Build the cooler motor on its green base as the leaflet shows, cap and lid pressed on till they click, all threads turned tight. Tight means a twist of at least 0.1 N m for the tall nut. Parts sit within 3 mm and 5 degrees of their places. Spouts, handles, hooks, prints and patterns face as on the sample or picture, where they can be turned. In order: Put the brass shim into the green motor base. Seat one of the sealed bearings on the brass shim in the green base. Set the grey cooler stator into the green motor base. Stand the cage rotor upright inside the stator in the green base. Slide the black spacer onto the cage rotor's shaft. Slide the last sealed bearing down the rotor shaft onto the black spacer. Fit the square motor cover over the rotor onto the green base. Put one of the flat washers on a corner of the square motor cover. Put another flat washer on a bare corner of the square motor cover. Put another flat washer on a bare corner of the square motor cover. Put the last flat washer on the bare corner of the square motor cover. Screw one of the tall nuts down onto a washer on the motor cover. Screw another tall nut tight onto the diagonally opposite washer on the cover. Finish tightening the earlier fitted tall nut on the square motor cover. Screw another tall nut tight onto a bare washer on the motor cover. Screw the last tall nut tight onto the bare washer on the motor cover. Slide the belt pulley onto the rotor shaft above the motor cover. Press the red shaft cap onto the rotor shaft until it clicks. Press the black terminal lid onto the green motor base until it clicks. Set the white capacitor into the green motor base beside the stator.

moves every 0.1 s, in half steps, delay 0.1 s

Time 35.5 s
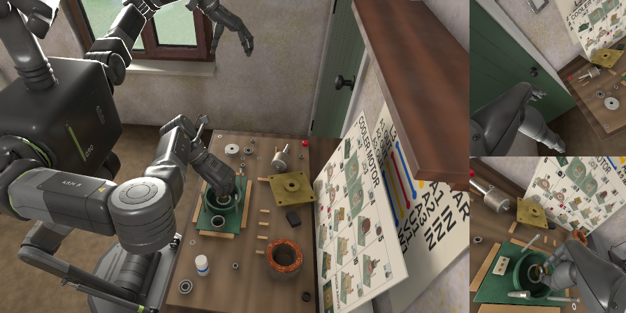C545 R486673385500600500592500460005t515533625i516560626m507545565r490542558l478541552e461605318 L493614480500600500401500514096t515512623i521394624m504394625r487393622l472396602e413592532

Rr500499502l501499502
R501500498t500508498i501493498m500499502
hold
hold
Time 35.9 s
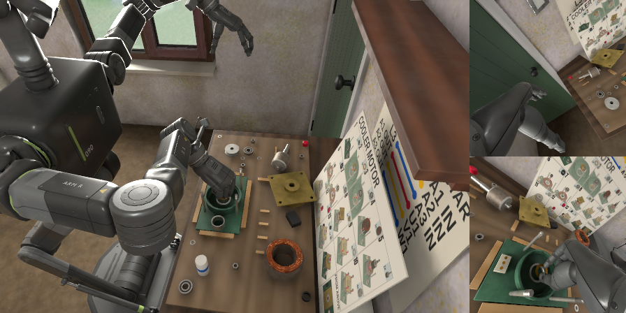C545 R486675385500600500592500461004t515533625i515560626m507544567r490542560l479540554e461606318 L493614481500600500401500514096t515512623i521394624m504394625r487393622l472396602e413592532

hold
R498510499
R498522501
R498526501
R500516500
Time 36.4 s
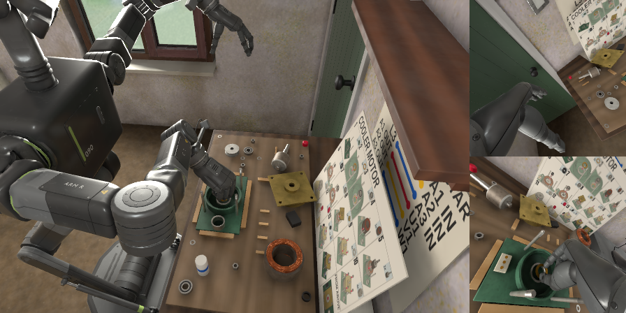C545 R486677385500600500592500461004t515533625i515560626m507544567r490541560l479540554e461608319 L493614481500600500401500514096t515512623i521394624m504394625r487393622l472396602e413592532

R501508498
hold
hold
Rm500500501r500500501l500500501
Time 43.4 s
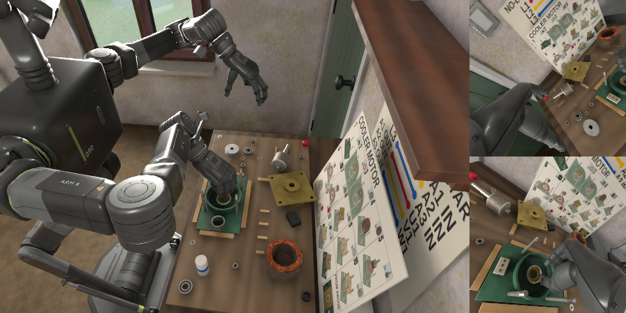C545 R487669386500600500592500461009t515530625i515564626m506544574r490540566l479539559e460603318 L503634445500600500408500540094t515509624i524402626m506398625r490460567l478461560e447615520

R522418452500488500500e467452440 L501546490500512500500t500489500i500511500m500512500
R531430430500482500500e455462418 L501558488500514500500t500488500i500511500m500512500
R539448416502476501500e447478411 L501564488500514500500t500486500i500511500m500512500
R544464407502474501500e440496405 L503566488500514500500t500488500i500505500m500512500
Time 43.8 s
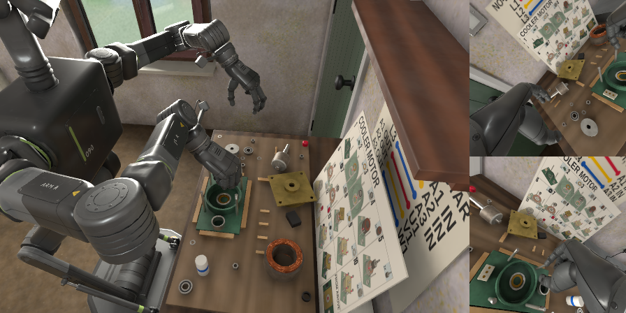C545 R491655377500600500595500469009t515530625i515564626m506544574r490540566l479539559e454595307 L503643444500600500412500547064t515494624i524417626m506413625r490460566l478461560e446618521

R547470405501474498500e438500413 L503564488500516500500t500491500i500505500m500505500
R545474405501474498500 L503566488500516500500t500497500i500503500m501505500
R544472407500474500500 L503562490499516498500t500498500i500503500
R545474405500474500500 L501566490500516500500t500496499i500503499m500504499l501500499
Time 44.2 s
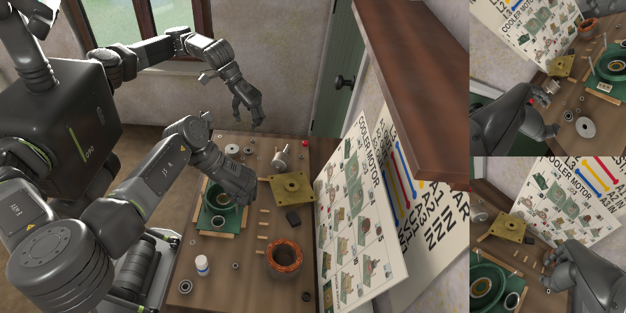C545 R499649361500600500599500484009t515530625i515564626m506544574r490540566l479539559e442595290 L504655442499600500417499555044t515483624i524423626m506423625r490460566l478461560e444622521

R547476403500474500500 L503566490500514500500t500501500i500501500m500501500l501500500
R547480403501472498500 L503560488500514500500t500499500
R540492414501476498500e467512471 L503552490501512498500
R526516441501484498500 L502538494
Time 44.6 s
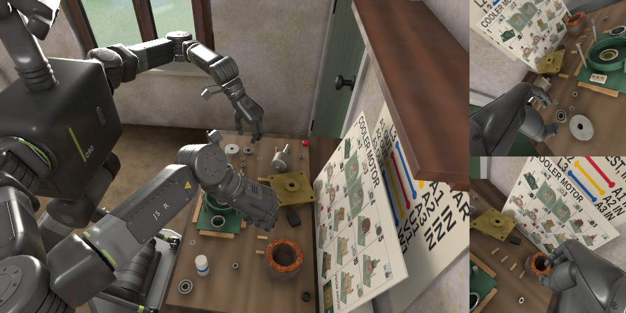C545 R510644340500600500600500505009t515530625i515564626m506544574r490540566l479539559e432598279 L505670440499600500424499565040t515481624i524426625m506426625r490460566l479461560e444627521

R512532468500490500500 L499524498498504499500
R503528490 L498512499
L498504501
R498498501
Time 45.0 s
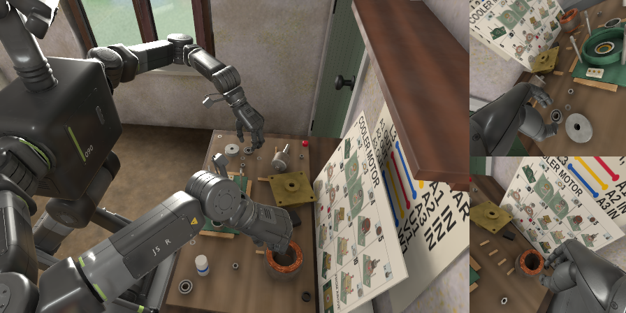C545 R514648332500600501599500513009t515530625i515564626m506544574r490540566l479539559e429601277 L506676439500600500426500568040t515480624i524426626m507426625r490460566l479461560e444629520

hold
L498498499
hold
hold
hold
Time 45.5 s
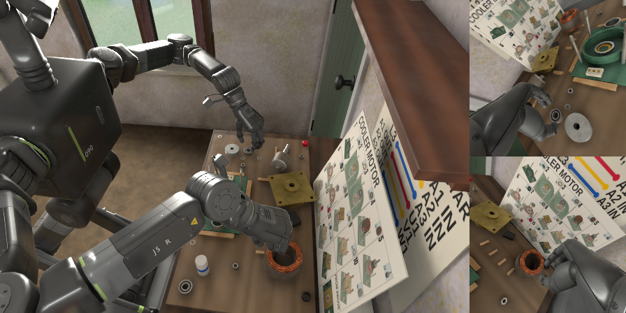C545 R514648332500600501599500513009t515530625i515564626m506544574r490540566l479539559e429601277 L506676439500600499426500568040t515480624i524426626m507426625r490460566l479461560e443629520

L498498499
hold
R498496501
hold
L499498502
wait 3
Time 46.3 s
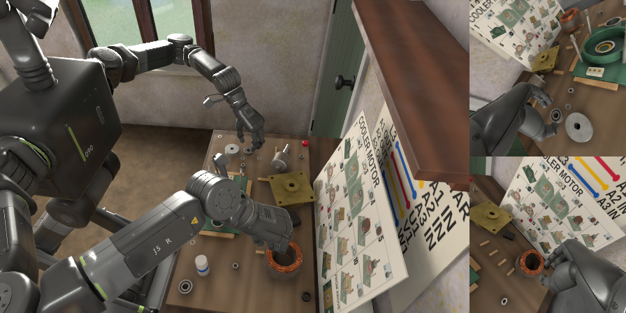C545 R514648332500600501599500513009t515530625i515564626m506544574r490540566l479539559e430601277 L506676439500600499426500568040t515480624i524426626m507426625r490460566l479461560e443629520

L498512499
L498524499
L498532499
L498528499
L498518499
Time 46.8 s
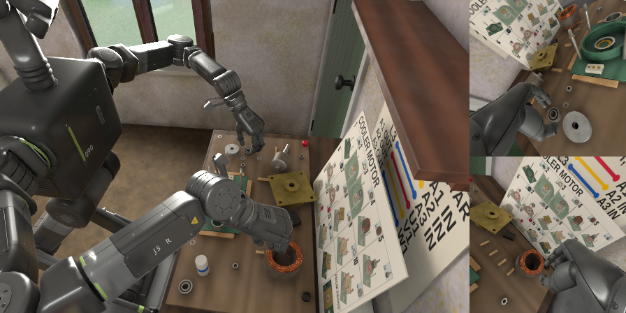C545 R514648332500600501599500513009t515530625i515564626m506544574r490540566l479539559e430601277 L506680439500600499426500568040t515480624i524426626m507426625r490460566l479461560e443630520

hold
hold
hold
Lt500496500i500506500m500505500
hold
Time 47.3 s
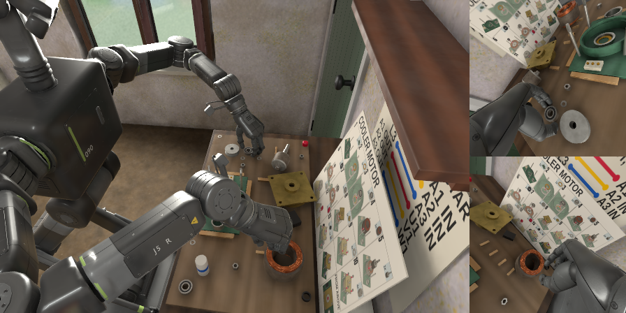C545 R514648332500600501599500513009t515530625i515564626m506544574r490540566l479539559e430601277 L506683439500600499426500568040t515480624i524426626m507426625r490460566l479461560e443631520

Lt500496500i500506500m500505500
Lt500496500i500506500m500505500
Lt500496500i500506500m500505500
Lt500501500i500501500m500505500
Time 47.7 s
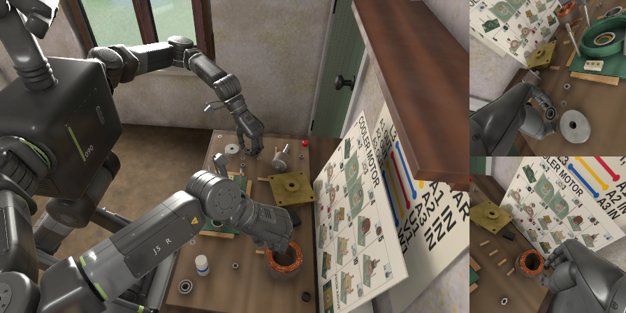C545 R514648332500600501599500513009t515530625i515564626m506544574r490540566l479539559e430601277 L506683439500600499426500568030t515477624i524432626m506432625r490460566l479461560e443631520

Lt500499500i499503499m500501500
Lt501485496i499509497m500505497r500499499l500500499
Lt502472491i498514495m499510495r500500497l500500497
Li498514496l501500497
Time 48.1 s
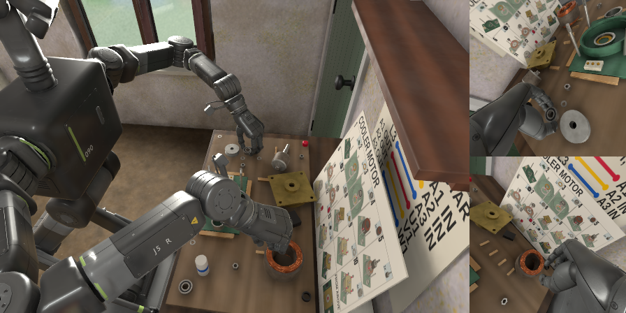C545 R514648332500600501599500513009t515530625i515564626m506544574r490540566l479539559e430601277 L506683439500600499426500568027t515476624i524435626m507435625r490460565l479461559e443631520

Lt503474492m499510496r500500497
Lt503476493r500500497l501499497
L498494499
L498488499r500500497
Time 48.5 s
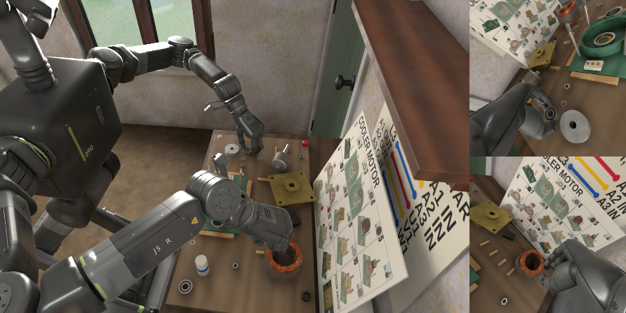C545 R514648332500600501599500513009t515530625i515564626m506544574r490540566l479539559e430601277 L506683439500600499426500568025t514475624i524434626m506435625r490460562l479461556e443631520

L498478499r500500497l500500498
L498468499
L498468499r500499497l500500498
hold
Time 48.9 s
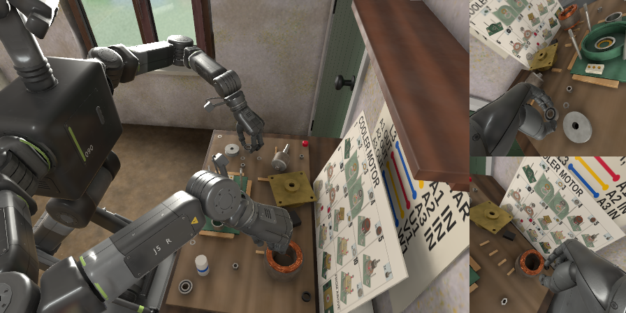C545 R514648332500600501599500513009t515530625i515564626m506544574r490540566l479539559e430601277 L506679439500600499426500567025t514475624i524434626m506435625r490460559l479460553e443630520

hold
L498498499r499499499l500499499
hold
L498492499
L497472497i498515495r500498499l500499499
L495446490
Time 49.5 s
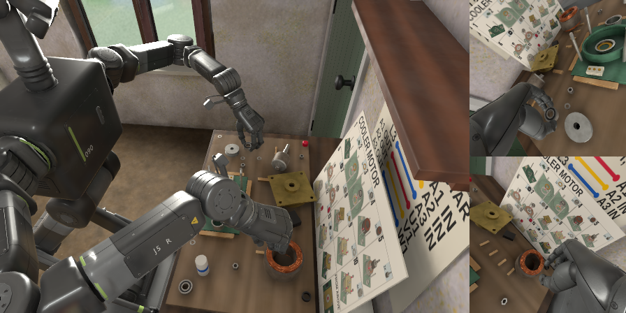C545 R514648332500600501599500513009t515530625i515564626m506544574r490540566l479539559e430601277 L506677439499600499426500568025t514475624i524434626m506435625r490459557l478459552e443630520

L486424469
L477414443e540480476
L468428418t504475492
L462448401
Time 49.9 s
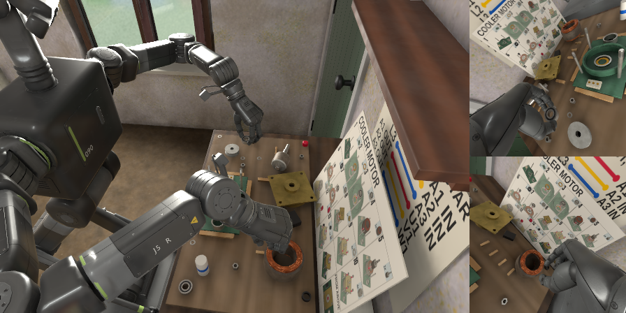C545 R514648332500600500599500513009t515530625i515564626m506544574r490540566l479539559e430601277 L504664434500600499426500568025t514475624i524435626m506435625r490457556l478458551e448627518

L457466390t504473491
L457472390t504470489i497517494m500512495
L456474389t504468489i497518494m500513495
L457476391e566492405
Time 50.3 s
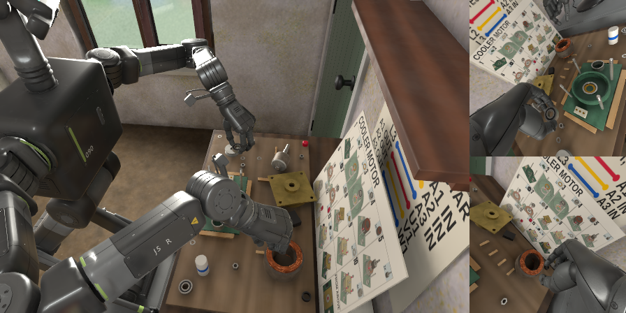C545 R514648332500600501599500513009t515530625i515564626m506544574r490540566l479539559e430601277 L496656413500600500426500568025t515475624i524434626m506435625r490457556l478458551e462627504

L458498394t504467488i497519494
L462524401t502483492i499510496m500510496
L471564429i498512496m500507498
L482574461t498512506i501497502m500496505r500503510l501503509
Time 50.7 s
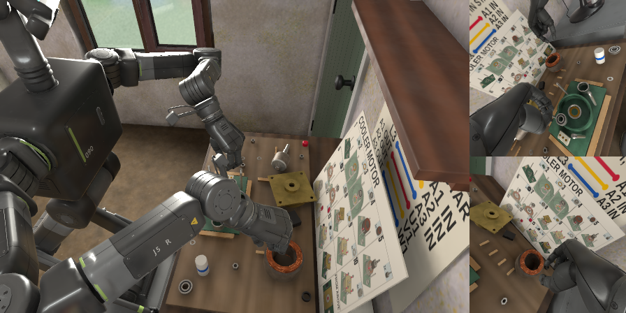C545 R514648332500600501599500513009t515530625i515564626m506544574r490540566l479539559e430601277 L489656392500600500426500568000t517453618i522445623m506447620r490457556l478458551e473628485

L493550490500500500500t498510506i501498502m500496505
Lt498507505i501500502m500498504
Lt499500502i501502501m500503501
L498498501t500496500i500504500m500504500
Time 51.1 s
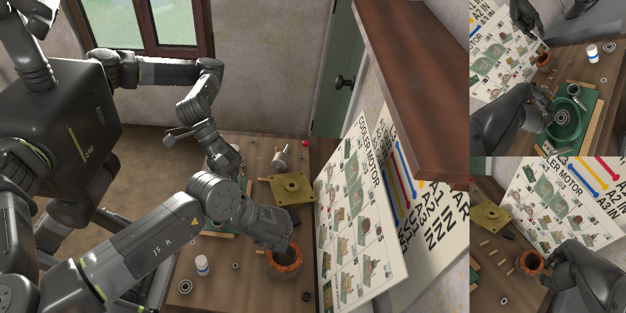C545 R514648332500600501599500513009t515530625i515564626m506544574r490540566l479539559e430601277 L487666386500600500426500567003t515462624i524444625m506445625r490460565l479462559e473634481

L498502501t500505500i500496500m500494500
L498510501i500493500m500492500
L496518501
L496522501
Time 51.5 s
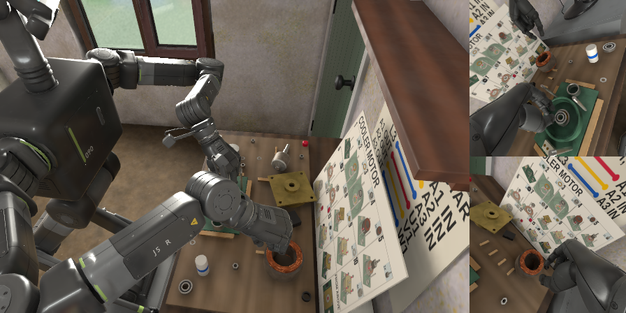C545 R514648332500600501599500513009t515530625i515564626m506544574r490540566l479539559e430601277 L486667386500600500426500568006t515464624i524443625m506443625r490460566l479461560e473634481

L496518501i500499500
L498512501
hold
L499502502
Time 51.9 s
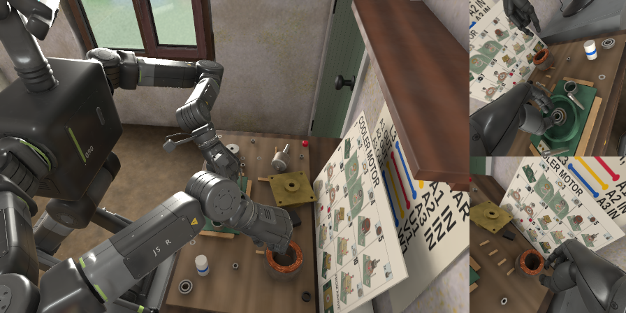C545 R514648332500600501599500513009t515530625i515564626m506544574r490540566l479539559e430601277 L486671386500600500426500568012t515466624i524439625m506440625r490460566l479461560e472636481

hold
L498500501
hold
hold
hold
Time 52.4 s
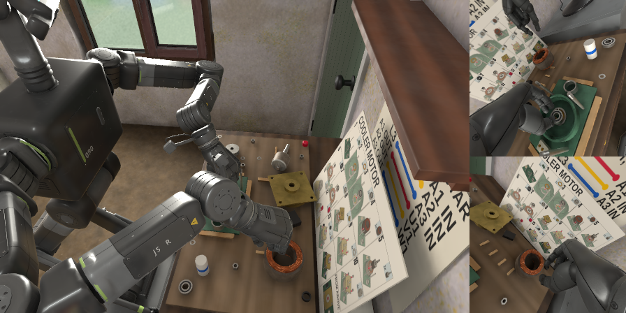C545 R514648332500600501599500513009t515530625i515564626m506544574r490540566l479539559e430601277 L486671386500600500426500568012t515466624i524439625m506440625r490460566l479461560e472637481

hold
hold
L499498502
L499498504
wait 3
L498500499504490495500t500504500i500496500m500496500
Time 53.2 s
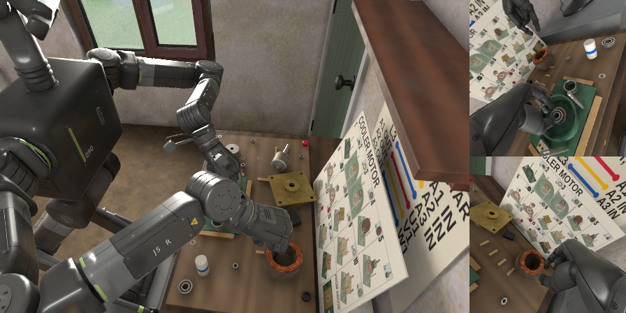C545 R514648332500600501599500513009t515530625i515564626m506544574r490540566l479539559e430601277 L486671386500600500426500568012t515466624i524439625m506440625r490460566l479461560e472637481

L496502499507476492500t500510500i500491500m500490500
L497502497509468490500t500514500i500487500m500487500
L497502497511466491500
L497502497512466489500t500506500
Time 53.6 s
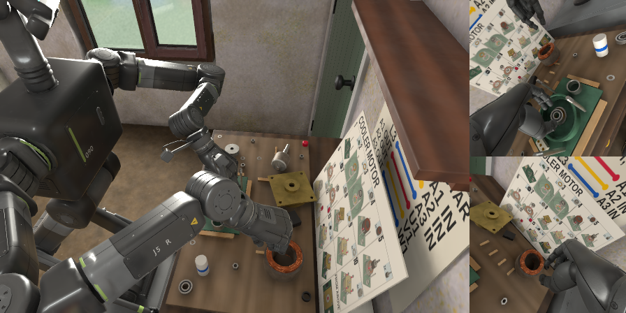C545 R514648332500600501599500513009t515530625i515564626m506544574r490540566l479539559e430601277 L486672386504600505416501555033t515477624i524429625m506429625r490460566l479461560e473637477

L497502497511466491500
L496504499513464491500e512496439
L497504497514464494500e514482437
L497504497514466494500e516472440
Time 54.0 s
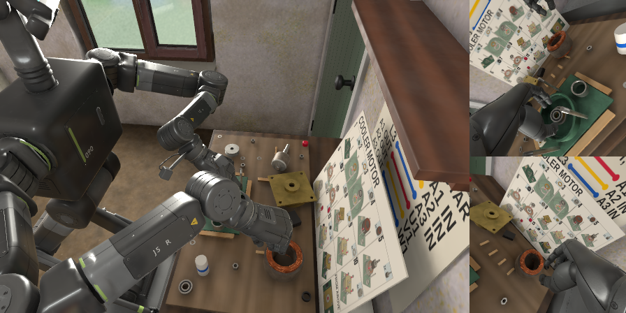C545 R514648332500600501599500513009t515530625i515564626m506544574r490540566l479539559e430601277 L486673386508599515406502534040t515481624i524426625m506426625r490460566l479461560e476638465

L499504498514466494500e513468441
L499504498514468496500e511466443
L499504498511470497500e509462448
L499510504507480498500e507470471
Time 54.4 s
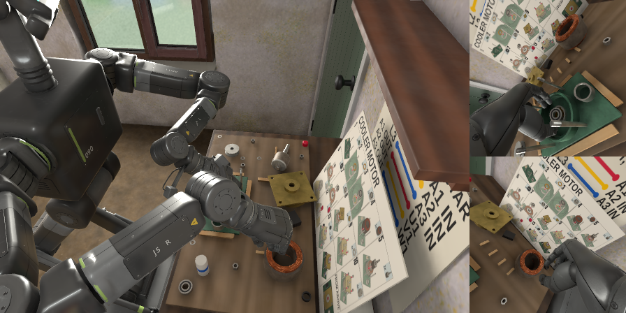C545 R514648332500600501599500513009t515530625i515564626m506544574r490540566l479539559e430601277 L486674385506596526401503512040t515481624i524426625m506426625r490460566l479461560e478632453

L500514508e503480490
L500518508e501488502
L500518508e501492502
L500512506
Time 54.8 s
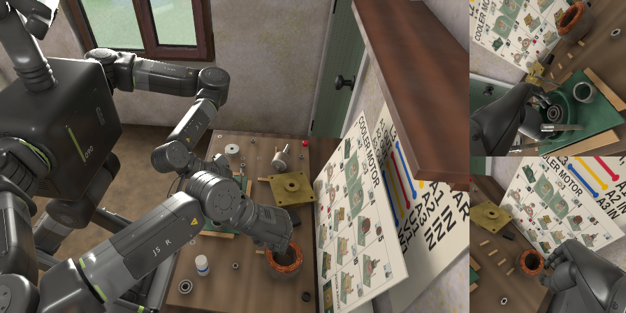C545 R514648332500600501599500513009t515530625i515564626m506544574r490540566l479539559e430601277 L486678386506596528400504505040t515481624i524426625m506426625r490460566l479461560e479627450

hold
hold
hold
L499498504489494501500t500497500i500503500m500503500e502490509
L498500506481490501500t500494500i500505500m500505500e504484522
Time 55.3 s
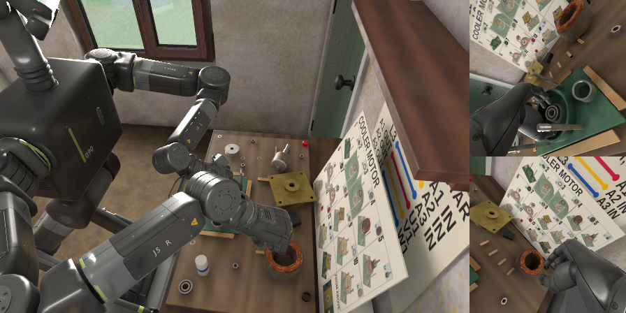C545 R514648332500600501599500513009t515530625i515564626m506544574r490540566l479539559e430601277 L486679386505596528400504505040t515481624i524426625m506426625r490460566l479461560e479627450

L498498506483492501500i500505500
L497498503492496500500t500495500i500505500m500505500
Lt500496500i500501500m500505500
Lt500496500m500505500
